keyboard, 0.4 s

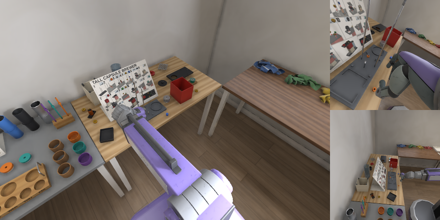R -169 759 606, -17 97 19, 74 0 67, 21, tips 16 20 106, 17 76 105, 7 37 87, -9 31 79, -18 32 70. Base. Camera 894, 0 75 66, 100 0 0

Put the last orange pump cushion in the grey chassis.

> a1 f81 s12 e7
